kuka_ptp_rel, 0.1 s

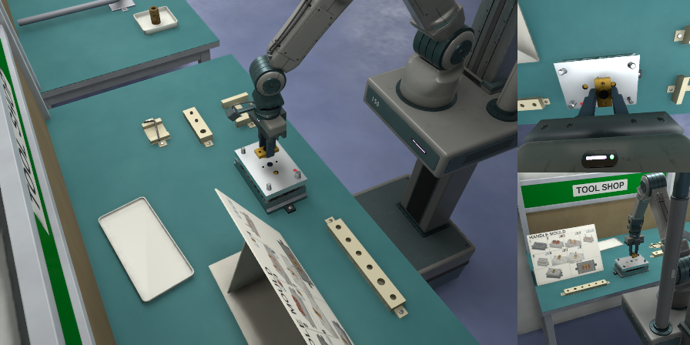R joints -7 34 -11 110 11 36 -15, 541 -13 120, 1 0 -100, 6 -100 0, 27. Torso joints 558. Base. Camera 885 725 943, -26 -61 -75, -91 41 -1

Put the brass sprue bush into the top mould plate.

PTP_REL {A1 -0.10, A2 0.12, A3 0.08, A4 0.15, A5 0.02, A6 -0.30, A7 0.13}
GRIP(0.1)
